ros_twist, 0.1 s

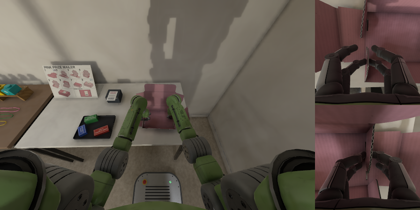R 574 -135 24, 17 -13 -98, -3 -99 13, 0, tips 15 -8 146, 18 7 140, -18 29 147, -18 -22 147. L 531 105 69, 20 0 -98, -4 -100 0, 31, tips 18 16 146, 18 -31 147, -18 -7 141, -18 7 141. Base. Head 0 52. Camera 105 1 777, 62 0 -79, 0 -100 0

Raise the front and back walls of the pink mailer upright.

right_twist: {linear: {x: 0.000, y: 0.000, z: 0.000}, angular: {x: 0.00, y: 0.00, z: 0.00}}
right_gripper: {position: 0.000}
right_thumb: {thumb_x: 0.000, thumb_y: 0.000, thumb_z: 0.000}
right_index: {index_x: 0.000, index_y: 0.000, index_z: 0.000}
right_middle: {middle_x: 0.000, middle_y: 0.000, middle_z: 0.000}
right_ring: {ring_x: 0.000, ring_y: 0.000, ring_z: 0.000}
left_twist: {linear: {x: 0.049, y: 0.015, z: -0.035}, angular: {x: 0.14, y: 0.01, z: 0.06}}
left_gripper: {position: 0.031}
left_thumb: {thumb_x: 0.000, thumb_y: 0.000, thumb_z: 0.000}
left_index: {index_x: 0.000, index_y: 0.000, index_z: 0.000}
left_middle: {middle_x: 0.000, middle_y: 0.000, middle_z: 0.000}
left_ring: {ring_x: 0.000, ring_y: 0.000, ring_z: 0.000}
cmd_vel: {linear: {x: 0.000, y: 0.000}, angular: {z: 0.00}}
head: {pan: 0.00, tilt: 0.00}
